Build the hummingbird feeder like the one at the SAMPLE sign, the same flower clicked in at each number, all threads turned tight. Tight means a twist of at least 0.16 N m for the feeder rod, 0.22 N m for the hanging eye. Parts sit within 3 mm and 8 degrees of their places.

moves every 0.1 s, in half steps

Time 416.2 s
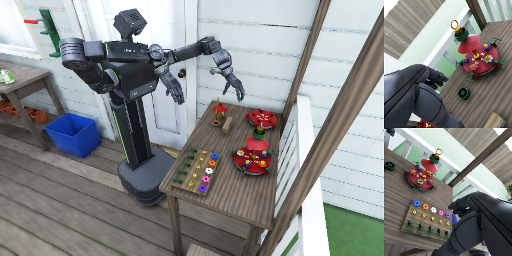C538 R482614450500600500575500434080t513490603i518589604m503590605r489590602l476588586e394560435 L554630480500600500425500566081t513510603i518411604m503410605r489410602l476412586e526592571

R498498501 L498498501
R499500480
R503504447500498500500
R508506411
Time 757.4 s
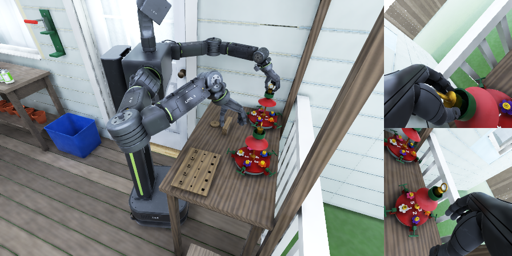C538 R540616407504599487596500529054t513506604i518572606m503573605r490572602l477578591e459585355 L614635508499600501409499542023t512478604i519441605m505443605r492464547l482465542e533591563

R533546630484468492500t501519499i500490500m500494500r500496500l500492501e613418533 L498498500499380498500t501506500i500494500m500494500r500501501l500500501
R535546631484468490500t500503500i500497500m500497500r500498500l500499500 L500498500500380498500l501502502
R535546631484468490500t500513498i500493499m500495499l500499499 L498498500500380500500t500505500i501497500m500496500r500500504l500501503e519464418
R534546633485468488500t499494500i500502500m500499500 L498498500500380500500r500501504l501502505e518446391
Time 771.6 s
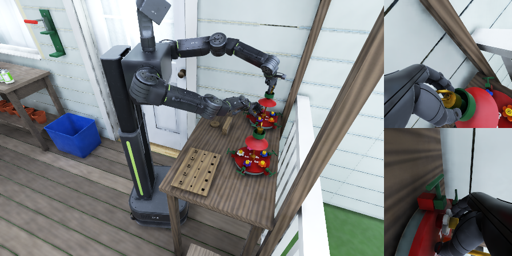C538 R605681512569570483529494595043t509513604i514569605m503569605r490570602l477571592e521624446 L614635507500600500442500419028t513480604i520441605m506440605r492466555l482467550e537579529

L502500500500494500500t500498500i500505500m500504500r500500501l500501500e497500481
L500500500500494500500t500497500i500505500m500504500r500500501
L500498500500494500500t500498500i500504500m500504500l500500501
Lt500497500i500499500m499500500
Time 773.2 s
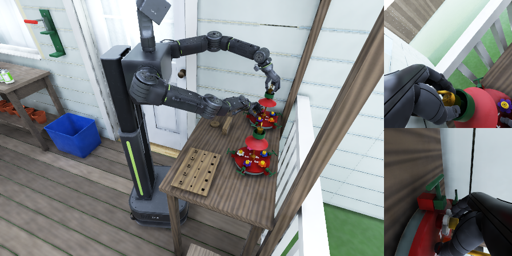C538 R605681512569570483530494595044t509513604i514569605m503569605r490570602l477571592e521624446 L614635507499600502423498563018t513476604i520446605m505444604r492466549l482467544e534583561

L504500501496620499500t500488496m500506498r500499498l500499499
L500502498496592499500
L499502498496552499500
Lt497487496r500499499l500499499
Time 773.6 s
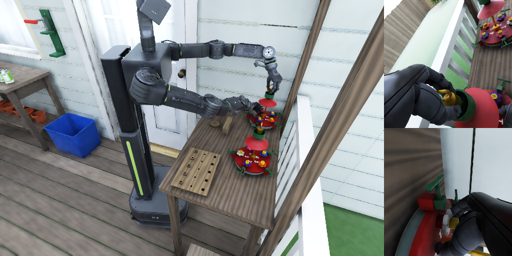C538 R605681512569570483530494595044t509513604i514569605m503569605r490570602l477571592e521624446 L614635507500600500462500593018t515476604i521447605m505445604r492465548l482466543e537591550

L498502500
hold
hold
L500500500500484500500t498489497i499505498m500504499
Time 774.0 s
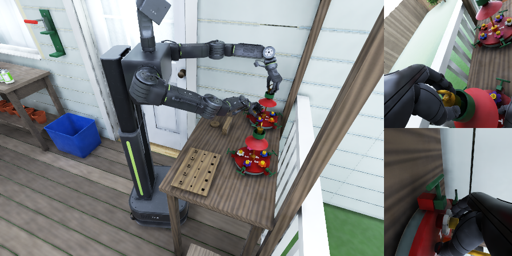C538 R605681512569570483530494595044t509513604i514569605m503569605r490570602l477571592e521624446 L614635507500600500462500593018t513476604i520447605m505445604r492465547l482465543e537592549

Re498504508 L500498500500464500500t499495499i499502500m500502500e490484545
L500498500500428500500t501500500i500499500m500500499
L500498500500400500500t501501500i500499500m500499500
L498500500498382500500t501501500i500498500m500499500
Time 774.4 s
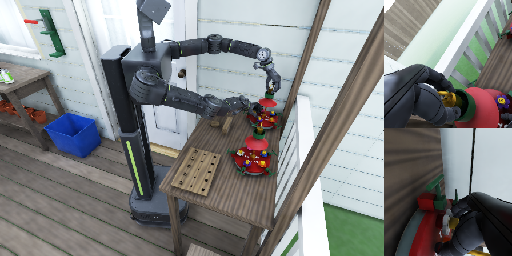C538 R605681512569570483530494595044t509513604i514569605m503569605r490570602l477571592e521624446 L614635507499600502424499566022t513478604i521445606m505443605r492465547l482465543e534586559

L497500497498376500500t500502500i500498500m500498500e491422494
L499500498498374500500t500504500i500497500m500496500
L500498498499372498500t500506500i499492499m500493500r500500503l500500502
L502498499500372498500r500501503l500501502e513470408
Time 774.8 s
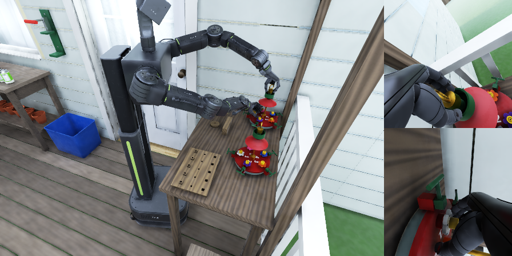C538 R605681512569570483529494595044t509513604i514569605m503569605r490570602l477571592e521624446 L614635507499600499400499493032t513483604i520439605m505438605r492465549l481465544e534574555

L502498499502372499500t500503500i499496500m500498500r500501506l501502505
L500498498502372499500l500501503
L499500498502378500500r500501504l500500502
L497502497502416500500r500500502l500500501
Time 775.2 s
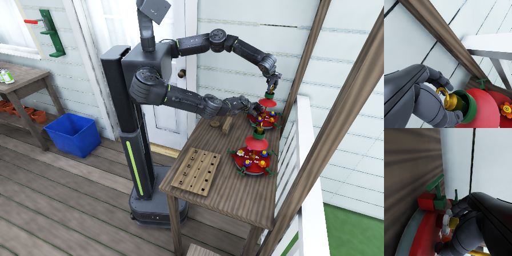C538 R605681512569570483529494595044t509513604i514569605m503569605r490570602l477571592e521624446 L615635507500600499433500426035t513484604i520436605m505437605r492466554l482467547e536576536

L495502497502458500500l501500501
Lr500500501l500500501
Ll500500501
Ll500500501
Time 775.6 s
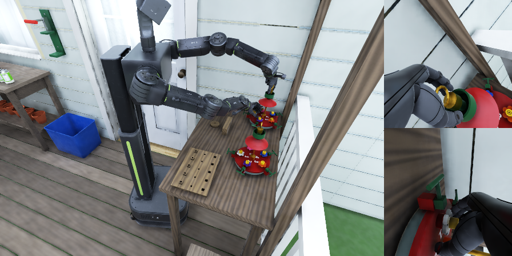C538 R605681512569570483529494595043t509513604i514569605m503569605r490570602l477571592e521624446 L614635507500600500441500419035t513485604i520436605m505437605r492466555l482467549e537578530

L500502500500500502500t500498500i500503500m500502500l501500502
L500502500500498502500t500492500i500509500m500508500
L498502500500496500500t500498500i500501500m500501500e500500485
L498500500500494500500t500493499i500503499m500503499r500500499l500500499e495498486
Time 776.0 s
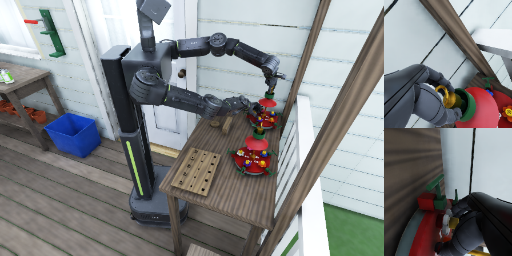C538 R605681512569570483529494595043t509513604i514569605m503569605r490570602l477571592e521624446 L614635507500600500442500419027t513480604i520441605m506441605r492466556l482467550e537579529

L500498500500494500500t500498500i500505500m500504500r499500500l500501500e496500484
L500500500500494500500t500497500i500505500m500504500r499500500l500501500e498504485
Lt500498501i500502500m500504501e499504487
L498502500500496500500t500498500m499500500l500499500
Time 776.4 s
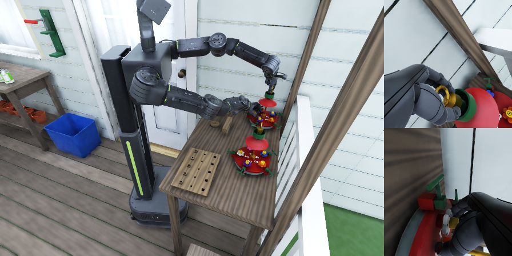C538 R605681512569570483530494595043t509513604i514569605m503569605r490570602l477571592e521624446 L614635507500600500445500417021t513478605i520444606m505444606r491466555l482468550e536578527

Lt500492498i500504499m500503499r501500498l500499499
L500504500500512500500t501487496i499507498m500505497l501500498
L500504500500534500500i499508497m500506497r500500497l501500498e500474533
L500504502500570502500t501487497i499510498m500507498l501500498
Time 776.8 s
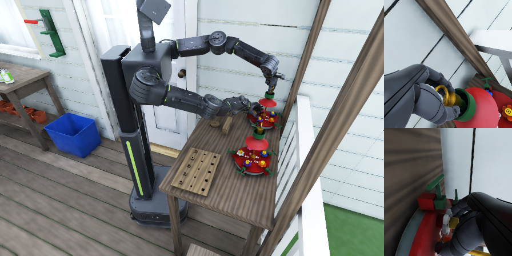C538 R605681512569570483530494595043t509513604i514569605m503569605r490570602l477571592e521624446 L614635507500600500435500424018t513476604i520445605m505445604r492466553l483467548e536576529

L500504502500602502500t501487496i499509498r500500498l501500498e495478616
L500502500498622501500r500500498l500500498
L500502500498630500500r500500498l500500498
L498502500498632500500
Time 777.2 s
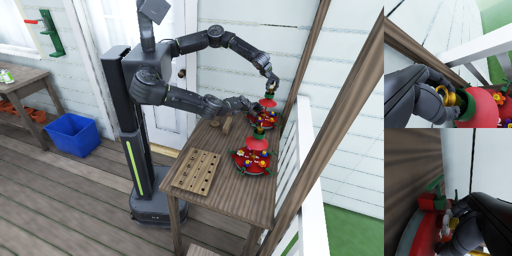C538 R605681512569570483530495595044t509513604i514569605m503569605r490570602l477571592e521624446 L614635507499600501401499488018t512476604i520445605m505445605r492467550l482467546e535573550

L498502500498632500500t502487496r500500498l500500498
L500502498498630500500
L502502500498628500500
L502502500498624500500r500499499l500499499
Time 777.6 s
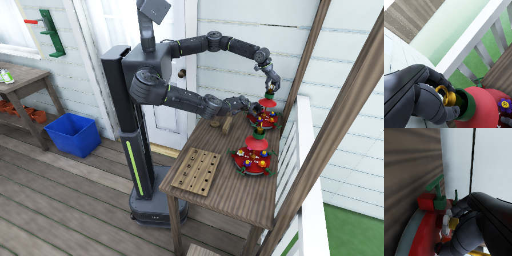C538 R605681512569570482530495595044t509512604i514569605m503569605r490570602l477571592e521624446 L614635507499600502423498563018t513476604i520445605m505445605r492467549l482467544e534583561

L502502500498620500500
L499502498496592499500
L497502497496552499500
Lr500499499l500499499
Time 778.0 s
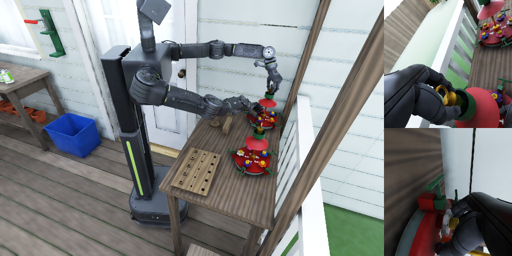C538 R605681512569570483530495595044t509513604i514569605m503569605r490570602l477571592e521624446 L614635507500600500463500593018t514476604i520445605m505446605r492466548l482466543e537592550

hold
L498502500
L498502500500498502500t501487497i499507498m500505498
L498500500500488502500t500494499i499503499m500502499
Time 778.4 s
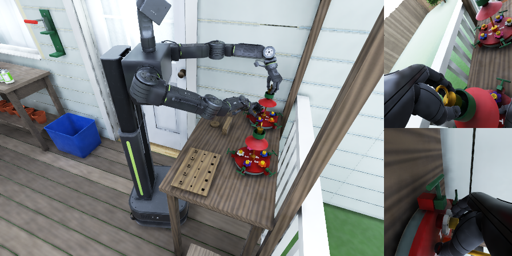C538 R605681512569570482530495595044t509513604i514569605m503569605r490570602l477571592e521624446 L614635507500600500463500593018t513476604i520445605m505446605r492465547l482465543e537592549

Re498502510 L498500500500472500500t500501500i500499500m500499500e492488537
L498498500502440500500
L498500500500406500500t501501500i500498500m500499500
L499500498500384500500t501502500i500498500m500498500
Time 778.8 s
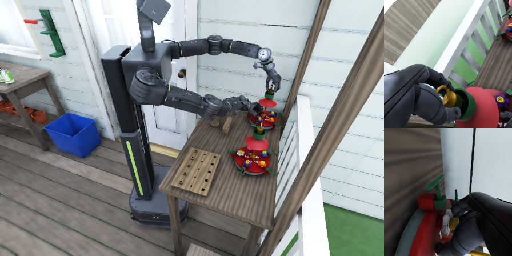C538 R605681512569570482530495595044t509513604i514569605m503569605r490570602l477571592e521624446 L614635507499600501428499570023t513479604i520443605m506444605r492465547l482465543e535587559

L497500497498378500500t501503500i500496500m500496500e488420505
L499500498498374500500t500506500i500494500m500492500r500500503l501502502
L500498498499374498500r500501503l500502504
L502498499500372498500m500497500r500501506l500501503
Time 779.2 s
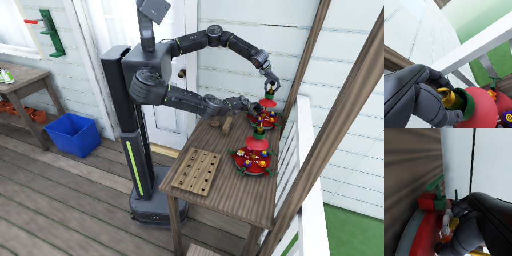C538 R605681512569570483530495595044t509513604i514569605m503569605r490570602l477571592e521624446 L614635507499600499400499499035t513484604i520437605m506436605r492466550l482467545e534575556

L502498499502372499500l500499504e514488396
L502498499502372499500r500500504l501500504
L500498498502372499500
L499500498502402500500l500500501
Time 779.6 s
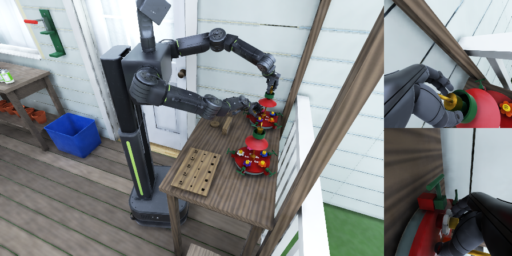C538 R605681512569570483530495595044t509513604i514569605m503569605r490570602l477571592e521624446 L615635508500600499430500429036t513485604i520437605m506436605r492466555l482467550e536575537

L495500497502446500500t499500500l500500501
hold
hold
hold
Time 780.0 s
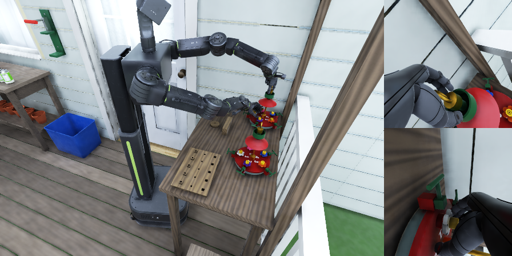C538 R605681512569570483530495595044t509513604i514569605m503569605r490570602l477571592e521624446 L614635507500600500441500419036t512485604i520437605m506436605r492466555l482467550e537578530

L500502498500498502500t500499500i500501500m500501500
L500502498500496500500t500494500i500505500m500507500
L500502498500494500500t500490500m500510500e498504483
L500500500t500496500i500505500m500505500e500500484
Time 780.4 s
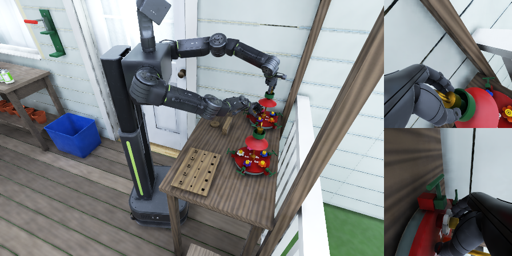C538 R605681512569570483530495595044t509513604i514569605m503569605r490570602l477571592e521624446 L614635507500600500443500418023t512478604i520441605m506443606r492466555l482467550e537579528

L500498500500494500500t500496500i500505500m500501500e498502483
L500500500t500499500i500503500m500501499e500502484
L500500500500494500500t501496499m500504498l500500499e498504483
L500500500500498500500t501492498i499503499m499506498r500500498l500500498e499502489
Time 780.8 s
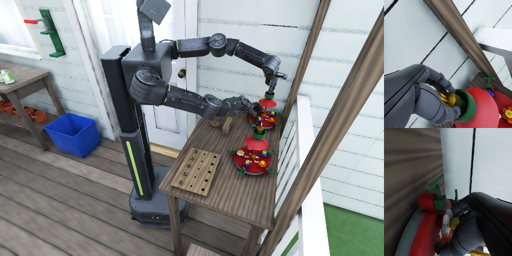C538 R605681512569570483530495595044t509513604i514569605m503569605r490570602l477571592e521624446 L614635507500600500446500416021t513477604i520444606m506443605r492466555l482467550e536579526

L498502500500512500500t501493498e499488510
L500502502500534500500t501493498m500505499r500500498l501500498
L499504504500570500500t501492498i500504499m500506499r500500498l501500498
L500504502500602502500m500506498r500500498e496482619
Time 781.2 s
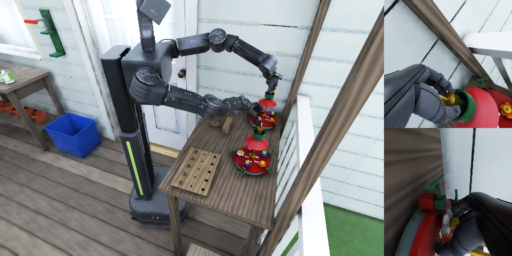C538 R605681512569570483529495595044t509513604i514570605m503569605r490570602l477571592e521624446 L614635507500600500425500434018t514476604i520445605m505445605r492466552l483467547e536574532

L498502501500624502500t499490497r500500498l500500498
L500500502498630500500t498489497i499504499m500506498r500500498l500500498
L500500502498632500500t498488497r499500498
L500500500498632500500t498487496i499505498m500508497r499500498l500500498
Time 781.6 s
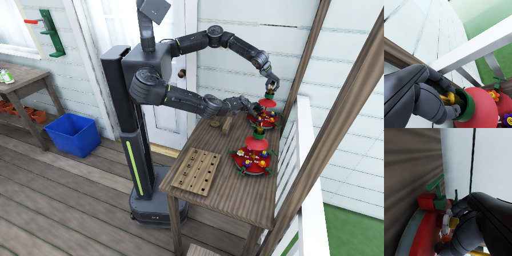C538 R605681512569570483530495595044t509513604i514569605m503569605r490570602l477571592e521624446 L614635507499600501400499509018t514475604i520445605m505444605r492466550l482467545e534575554

L502500500498630500500i499506498r500499498
L501500502496626499500l500499499
L503500503496622499500
L504500501496618499500
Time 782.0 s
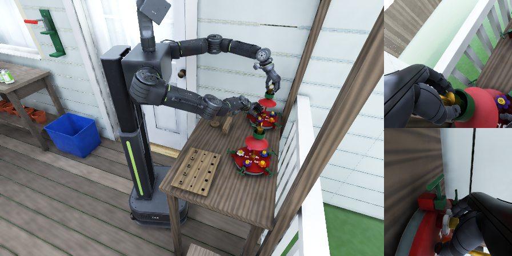C538 R605681512569570483530495595044t509513604i514569605m503569605r490570602l477571592e521624446 L614635507499600502435498576018t514475604i520446605m505445605r492465548l482466544e534587559

L502502499496592499500t498487496i500505499m500508498r499499499l500499499
L499502498496554499500
Lt496487496i499504499m500506498
hold
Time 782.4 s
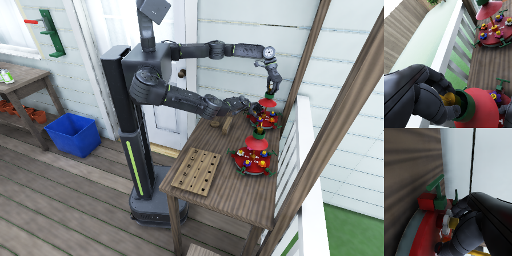C538 R605681512569570483530495595044t509513604i514569605m503569605r490570602l477571592e521624446 L614635507500600500463500593018t514476604i520446605m505445605r491464547l482465543e537592549

hold
L500500500500496500500
L500500500500484500500t498494499i500502500m500503499
Re498502508 L500498500500464500500t501500500i501500500m500500501e491484543
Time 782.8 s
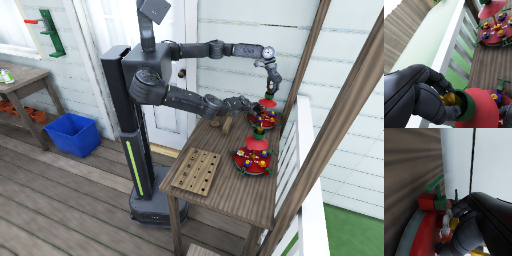C538 R605681512569570483530494595044t509513604i514569605m503569605r490570602l477571592e521624446 L614635507500600500458500591019t513477604i520446605m505445606r491464547l482465543e537592551

L500498500500430500500t500501500i500499500m500499500
L500500500500400502500t500501500i500498500m500498500
L498500500498382500500t500501500i499498500m500498499
L497500497498376500500t501503500i499497500m500497500e491422494
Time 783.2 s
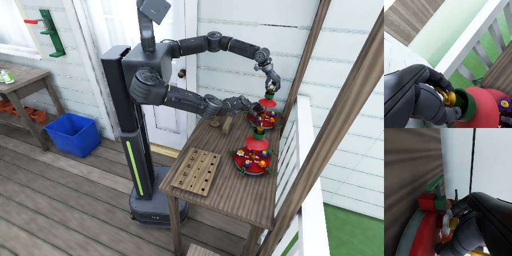C538 R605681512569570483530495595044t509513604i514569605m503569605r490570602l477571592e521624446 L614635507499600501413499550024t513479604i520443605m505442606r491464547l482465543e534583561

L499500496498374500500t500507500i500493500m500493500r500501503l500501501
L500498498499372498500t500506500l500502504
L502498499500370498500r501502504l500501503e511470408
L502498499502372499500t499501500r500501505
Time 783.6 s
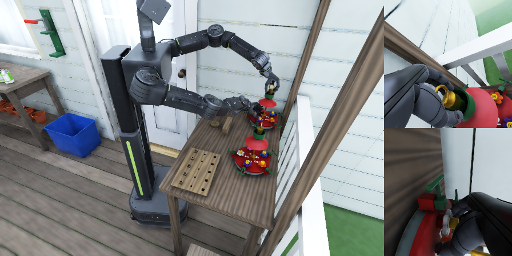C538 R605681512569570483530495595044t509513604i514569605m503569605r490570602l477571592e521624446 L614635507499600499404499474036t513485604i520437605m505436606r492466551l481467546e534573551

L502498499502372499500m500500499l501500501
L499498498502378500500r500499503l500500501
L497500497502416500500r500500502l500500501
L495502497502458500500r500500501l500500501
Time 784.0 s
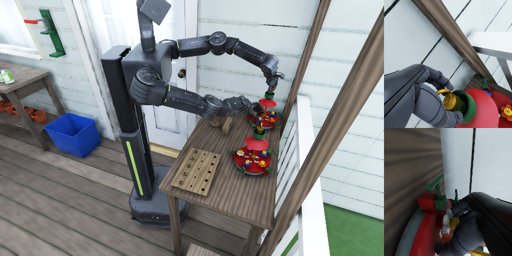C538 R605681512569570483529494595044t509513604i514570605m503569605r490570602l477571592e521625446 L615635507500600499438500421036t512485604i520437605m505436605r492466555l482467547e537578532

Ll500500501
Ll500500501
Ll500500501
Lt500497500i500503500m500502500l501501502
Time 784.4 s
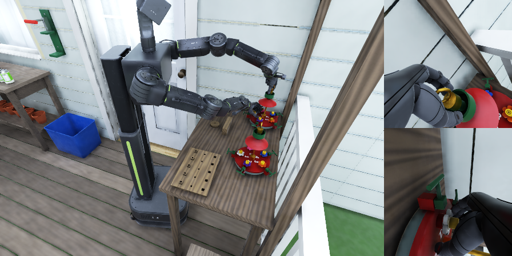C538 R605681512569570483530495595044t509513604i514570605m503569605r490570602l477571592e521625446 L614635507500600500441500420036t512485604i520437605m505436605r492466555l482467548e537579529

L498500500500498502500t500491500i500508500m500508500
L498500500500496502500t500497500i500503500m500503500e497500487
L500500500500494500500t501494499i500502500m500502500r500500499e498502483
L500500500500494500500t500499500i500502500m500501500r500500501e498502483
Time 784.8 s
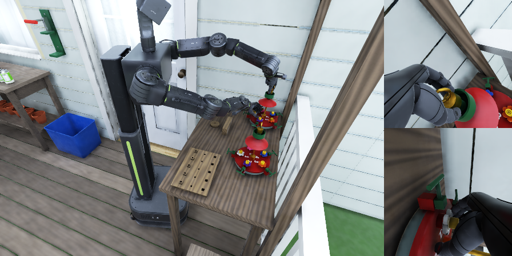C538 R605681512569570483530495595044t509513604i514570605m503569605r490570602l477571592e521624446 L614635507500600500443500418024t513478604i520442605m505441605r492466555l482468550e537579528

L500500500500494500500t500496500i500505500m500504500r500500501e496502484
L500500502500494500500i500505500m500504500
L498500501500494500500t500499500i500501500m500504500
L498502500500498500500t500496499i499502499m500501500r500500499
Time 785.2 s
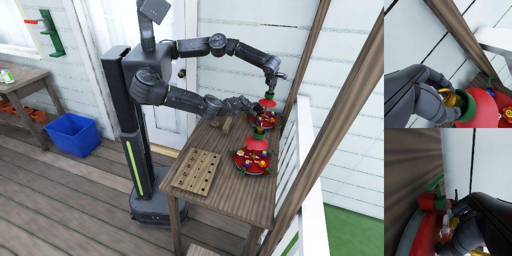C538 R605681512569570483530494595044t509513604i514570605m503569605r490570602l477571592e521625446 L614635507500600500446500416021t513478605i520444606m505444605r492466556l482468550e536579526

L498504500500514500500t501490497i499505498m500503498r500500498l500499498
L500504500500534500500t501485496i499508498m500505498r500500497l501500498e497472534
L500504502500570500500m500506498l501500498e498462578
L500504502500602502500r500500498l501500498e494478618
